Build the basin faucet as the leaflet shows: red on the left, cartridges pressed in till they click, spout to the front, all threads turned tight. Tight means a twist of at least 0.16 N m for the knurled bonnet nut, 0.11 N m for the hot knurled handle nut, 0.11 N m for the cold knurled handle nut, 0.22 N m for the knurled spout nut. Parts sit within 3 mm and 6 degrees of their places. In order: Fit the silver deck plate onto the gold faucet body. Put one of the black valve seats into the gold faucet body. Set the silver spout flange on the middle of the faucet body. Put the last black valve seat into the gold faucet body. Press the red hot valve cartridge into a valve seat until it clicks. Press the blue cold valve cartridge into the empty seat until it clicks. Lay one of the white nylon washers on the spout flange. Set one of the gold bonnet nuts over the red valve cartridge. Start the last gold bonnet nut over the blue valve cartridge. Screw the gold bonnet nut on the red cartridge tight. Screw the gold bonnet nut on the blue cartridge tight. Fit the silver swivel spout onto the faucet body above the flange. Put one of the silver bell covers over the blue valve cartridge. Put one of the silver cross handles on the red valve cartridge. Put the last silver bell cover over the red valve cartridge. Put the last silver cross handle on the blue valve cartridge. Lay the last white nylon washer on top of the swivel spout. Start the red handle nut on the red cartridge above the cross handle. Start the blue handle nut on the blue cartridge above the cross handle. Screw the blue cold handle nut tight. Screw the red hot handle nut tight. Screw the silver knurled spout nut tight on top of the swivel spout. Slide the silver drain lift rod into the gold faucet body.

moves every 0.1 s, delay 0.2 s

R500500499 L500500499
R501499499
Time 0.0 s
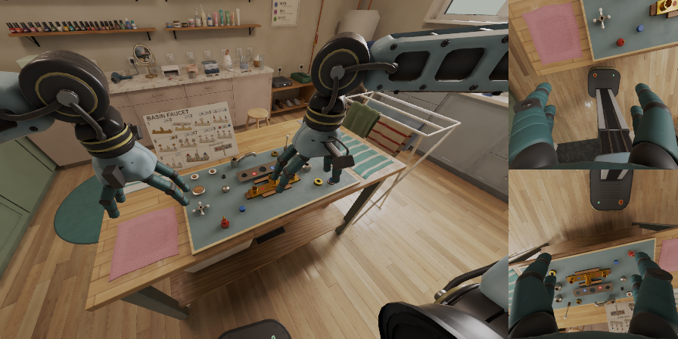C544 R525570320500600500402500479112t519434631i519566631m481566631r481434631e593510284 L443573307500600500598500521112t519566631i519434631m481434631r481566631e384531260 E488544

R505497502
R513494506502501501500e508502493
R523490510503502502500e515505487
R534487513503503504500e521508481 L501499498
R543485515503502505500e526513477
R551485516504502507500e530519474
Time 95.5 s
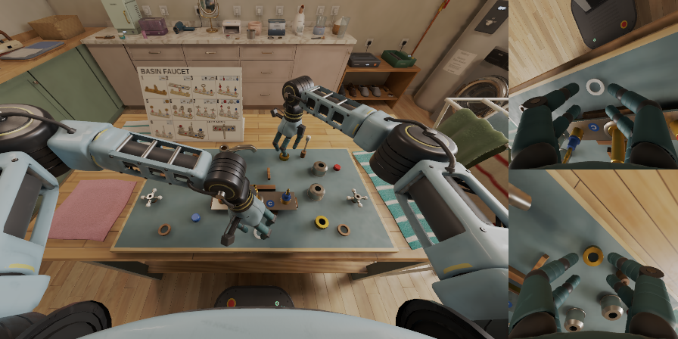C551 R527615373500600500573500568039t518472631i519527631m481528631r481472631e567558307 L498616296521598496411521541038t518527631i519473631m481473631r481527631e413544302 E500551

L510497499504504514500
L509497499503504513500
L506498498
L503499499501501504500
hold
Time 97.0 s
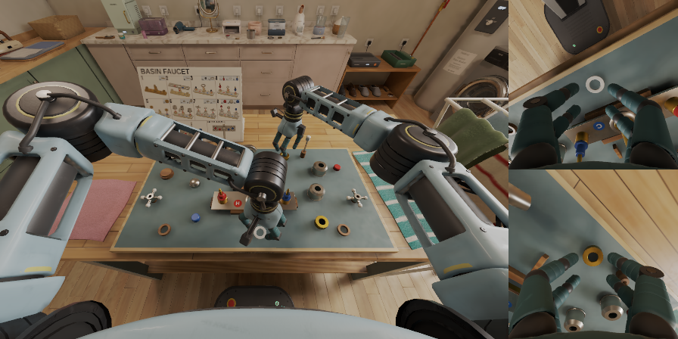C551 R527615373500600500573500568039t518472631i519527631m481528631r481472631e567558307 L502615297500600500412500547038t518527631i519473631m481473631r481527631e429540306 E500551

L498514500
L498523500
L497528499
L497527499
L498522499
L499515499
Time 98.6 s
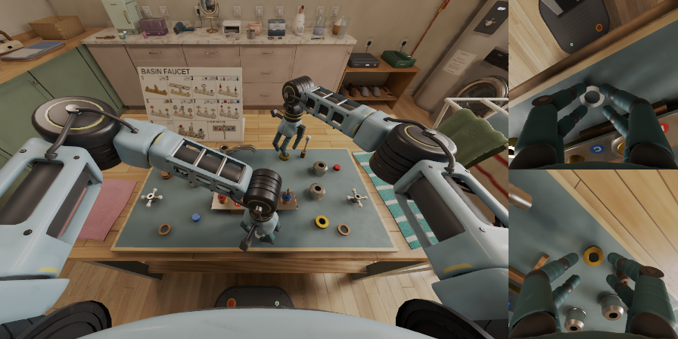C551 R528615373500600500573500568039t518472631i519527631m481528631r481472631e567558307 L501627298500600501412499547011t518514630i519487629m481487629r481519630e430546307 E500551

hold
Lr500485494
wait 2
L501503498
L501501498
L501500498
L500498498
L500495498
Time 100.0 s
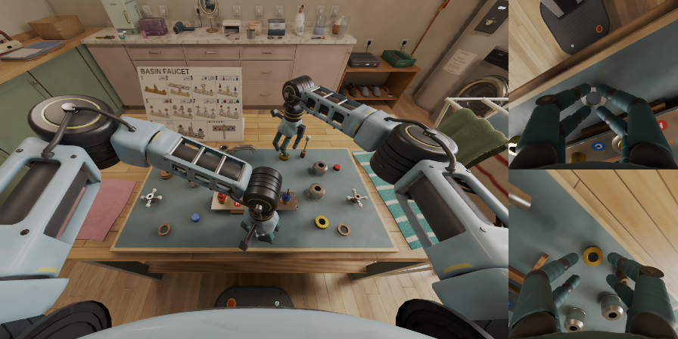C551 R527615373500600500573500568039t518472631i519527631m481528631r481472631e567558307 L501625297500600500412500548006t519511629i519489629m481489629r481512629e430545306 E500551

L499493499
hold
hold
hold
L500493501
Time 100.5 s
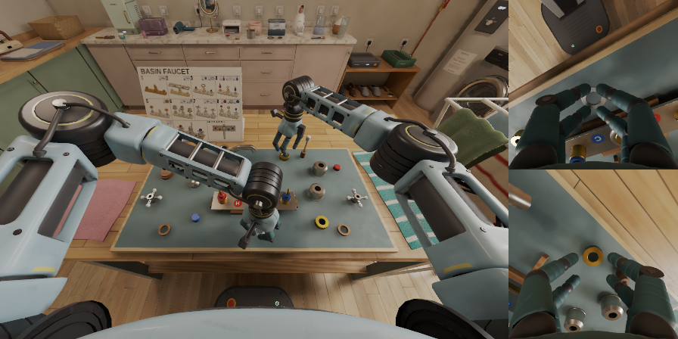C551 R527615373500600500573500568039t518472631i519527631m481528631r481472631e567558307 L501622297500600500412500548006t519511629i519489629m481489629r481512629e429543306 E500551

L499484503
L498472511500497500500
L496463519500494500500e490482494
L494455529500490500500
L493454536500489500500
L492466544500489500500
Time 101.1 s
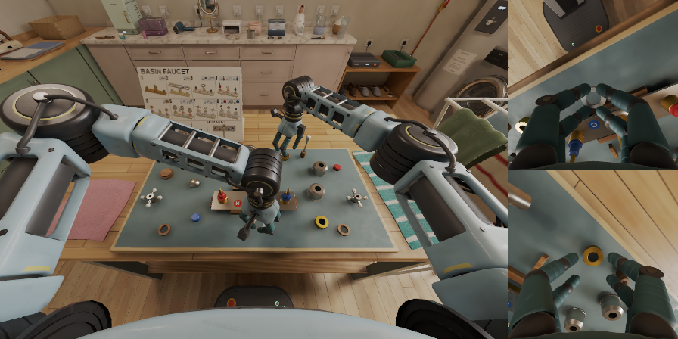C551 R527615373500600500573500568039t518472631i519527631m481528631r481472631e567558307 L500614300500600500411500545006t519511629i519489629m481489629r481512629e426539305 E500551

L491483547500490501500
L493501538500493501500
L495511524
L497513511
L499509503
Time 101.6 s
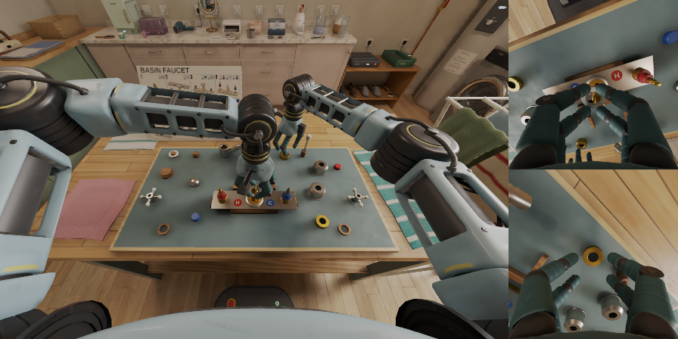C551 R527614373500600500573500568039t518472631i519527631m481528631r481472631e567557307 L497601319500600499405500531006t519511629i519489629m481489629r481512629e423536304 E500551

L500505500
hold
L500501499501500500500
hold
hold
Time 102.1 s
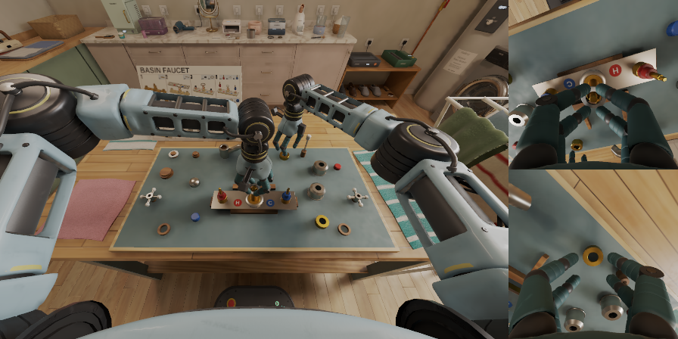C551 R527614373500600500573500568039t518472631i519527631m481528631r481472631e567557307 L497605321500600499405500531006t519511629i519489629m481489629r481512629e423537304 E500551

hold
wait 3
L500501498
L500502498
hold
L499502499
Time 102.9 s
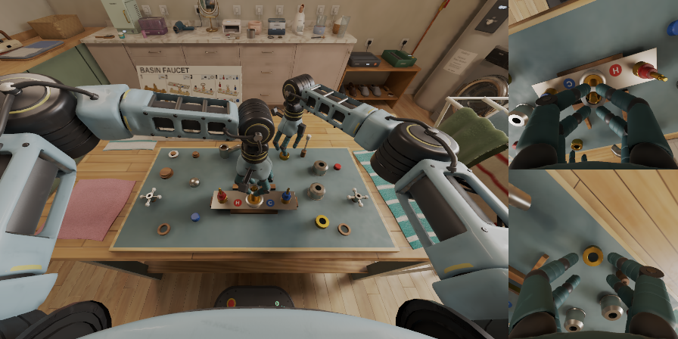C551 R527614373500600500573500568039t518472631i519527631m481528631r481472631e567557307 L497605321499600500405499531006t519511629i519489629m481489629r481512629e424537304 E500551

L499502499
L499503499
L500503499
L500503499
L500502499
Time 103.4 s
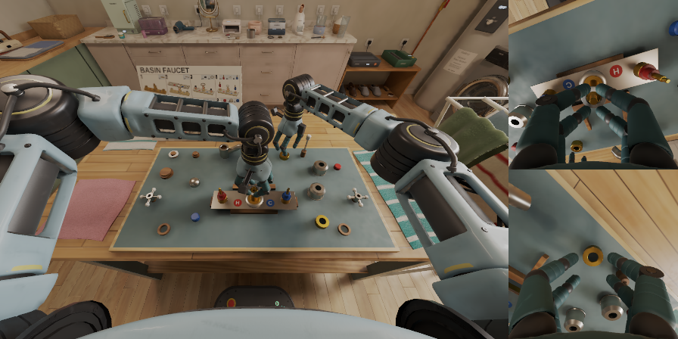C551 R527614373500600500573500568039t518472631i519527631m481528631r481472631e567557307 L497606321499600500405499531006t519511629i519489629m481489629r481512629e424537304 E500551

hold
hold
hold
L500503499
L500506499
L500508499
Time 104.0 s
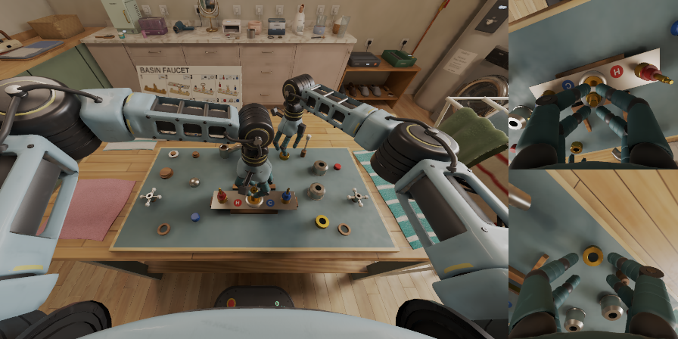C551 R527614373500600500573500568039t518472631i519527631m481528631r481472631e567557307 L497607321499600500405499531006t519511629i519489629m481489629r481512629e424538304 E500551

L499508499
L499509499
L499510499
L500510499
L500509499
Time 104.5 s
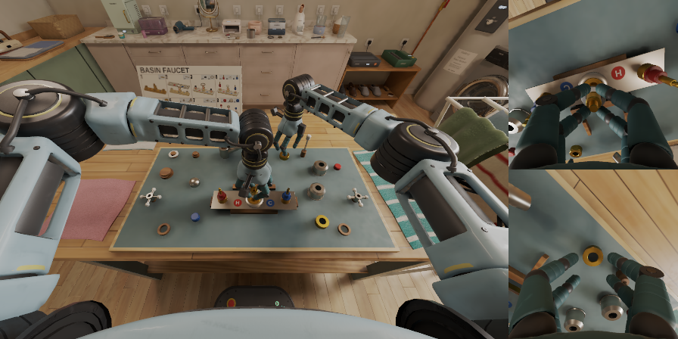C551 R527614373500600500573500568039t518472631i519527631m481528631r481472631e567557307 L497611321499600500405500531006t519511629i519489629m481489629r481512629e424540305 E500551

L500509499
L500509499
L500510499
L500509499
L499508499
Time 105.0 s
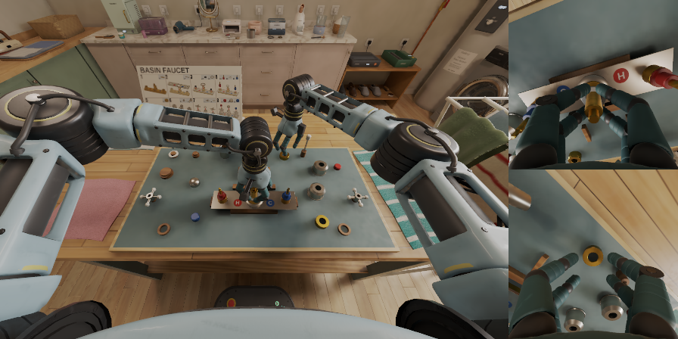C551 R527614373500600500573500568039t518472631i519527631m481528631r481472631e567557307 L497615321499600500405499531006t519511629i519489629m481489629r481512629e425542305 E500551

L499507499
hold
L500502499
hold
hold
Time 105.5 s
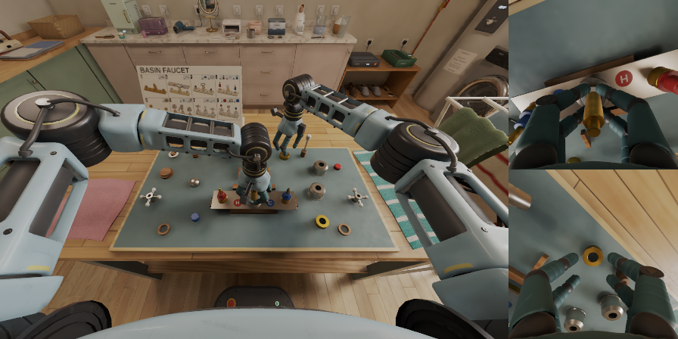C551 R527614373500600500573500568039t518472631i519527631m481528631r481472631e567557307 L497618321499600500405499531006t519511629i519489629m481489629r481512629e425543305 E500551

R500508499 Lt500495498i500511495m500511495r500489496
R500518499 Lt500502500i500502499m500502499r500498499
R500525499 Lt500510501i500491501m500491501r500508501
R500527499t500505500i500495500m500494499r500505500 Lt500513502i500487502m500487502r500512502
R499521499t500511500i500489500m500488499r500512500 Lt500512502i500486502m500486502r500514502
R499514499t500511500m500488499 L500498498t500506501i500492501m500491501r500508501
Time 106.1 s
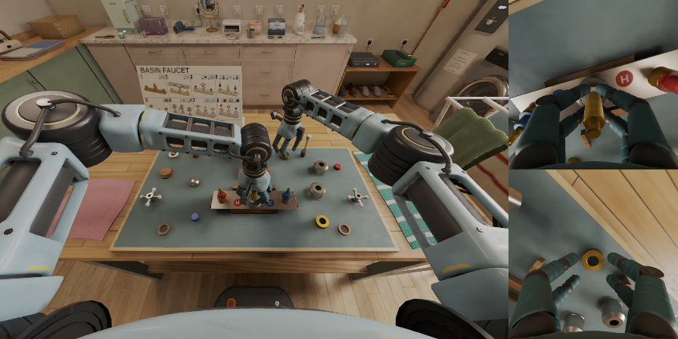C551 R527620373500600500573500568039t518472631i519527631m481528631r481472631e566560307 L497618321499600500405500531013t519516629i519486629m481487629r481514629e425543305 E500551

Rm500492500 L500492498
Rt500502499i500497499m500496499r500504499 L499482499500499500500
Rt500505497i500491496m500490496r500510496 L498469501500498500500
Rt500509495i500484493m500482492r500517492 L495459503500496500500t500501500i500499500m500499500r500501500
Rt500509496m500483493 L488452509500492500500
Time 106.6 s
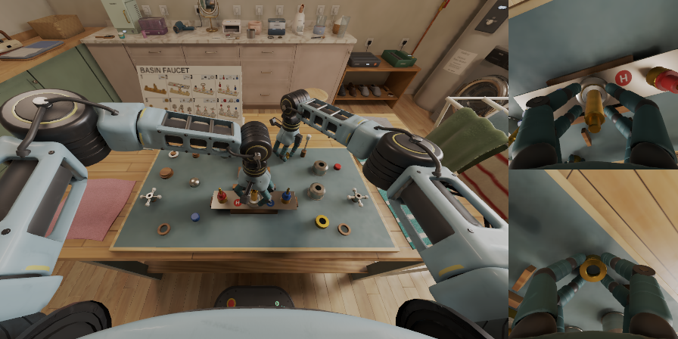C551 R527625374500600500573500568020t518482631i519518631m481518631r481481631e565562307 L497615321500600500405500530032t519524631i519476631m481475631r481524631e424541305 E500551

Ri500486495 L478450516500488500500i500499500
R500499498t500503500i500493498m500491497r500509497 L467459526500483500500
L458470533500480500500
L453484537499479500500
L452492538500478500500
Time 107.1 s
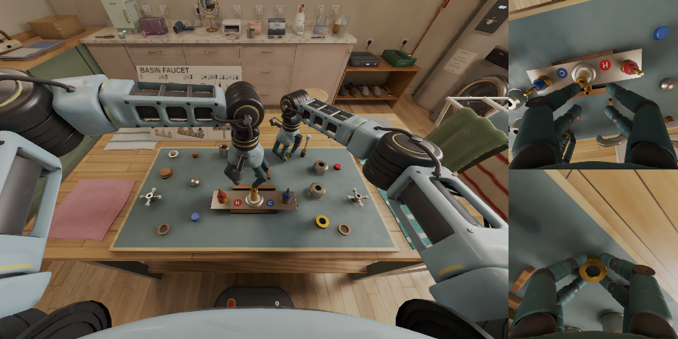C551 R527625373500600500573500568015t519484629i519516629m481516630r481483630e565562307 L490597326500600500402500517034t519525631i519475631m481475631r481525631e418534302 E500551

L452498537500478501500
L453500537500477501500
L452500537500477501500e488503495
L452500538501477501500e491502496
L450500539501478501500e494504498
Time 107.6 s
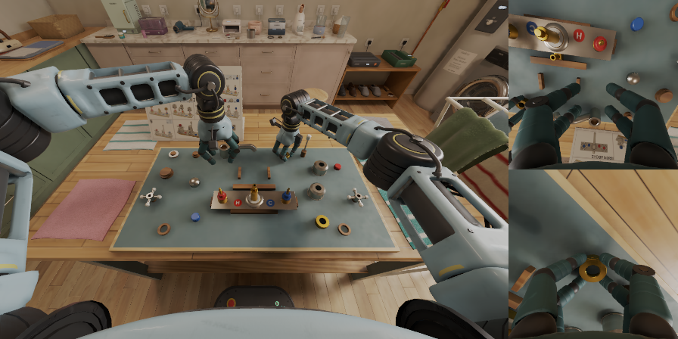C551 R527625373500600500573500568017t519484630i519516630m481516630r481482630e565562306 L468593344501600499402500481034t519525631i519475631m481475631r481525631e407535297 E500551

L450500539501480501500e499504501
L453501537501483501500
L460503532501486501500
L472508522501490501500
L483512513501494501500
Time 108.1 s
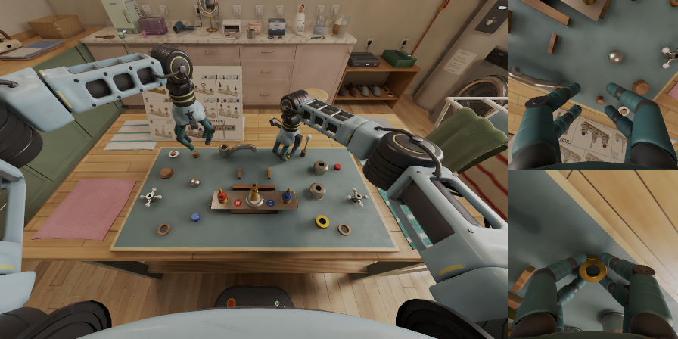C551 R527625373500600500573500568016t519484630i519516630m481516630r481482630e566562306 L448593361500600499412500453034t519525631i519475631m481475631r481525631e406537297 E500551

L493512505
L498508502501499500500
hold
hold
hold
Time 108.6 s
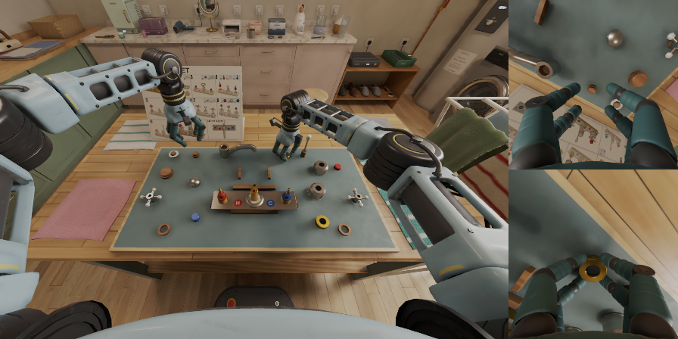C551 R527625373500600500573500568016t519484630i519516630m481516630r481482630e566562306 L441597366500600500415500447034t519525631i519475631m481475631r481525631e406539298 E500551

hold
L500500498
R500499498
R500493497
R498485496500498500500
R494472493500493500500
R489461488500485500500
R485450483500476500500
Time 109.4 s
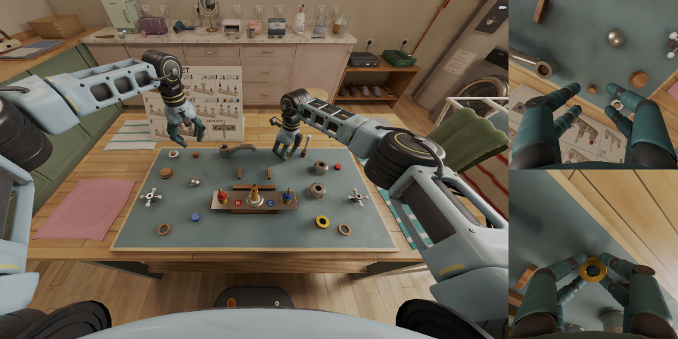C551 R527623373500600500573500568016t519484630i519516630m481516630r481482630e566561306 L441598366500600500415500447034t519525631i519475631m481475631r481525631e406539298 E500551

R480444479500468500500t499505498i501490496m501489496r501512495
R475443475500461500500t499506497i501488495m501487495r501514494
R470447471499456500500t499508497i501487494m501486494r501516493
R465457466499453500500i501487495m501485494r501516494
R461468461499452500500t499506498i501488495m501485494r501515494
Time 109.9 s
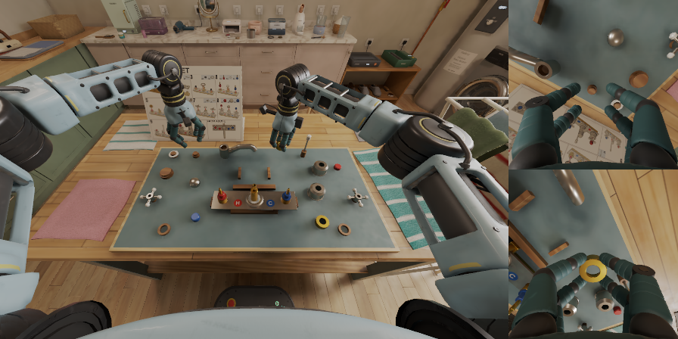C551 R520603366500600501544499590016t519484629i519516629m481516630r481483630e569553306 L441598366500600500415500447034t519525631i519475631m481475631r481525631e406539298 E500551

R458481458499451500500i501488495m501486494r501515494
R456490457499451500500i501488495m501486494r501515494 L501499499
R454496456499451500500i501488495m501486494r501515494
R453499455499451500500i501488495m501486494r501515494
R452502454499452500500i501488496m501486494r501515494
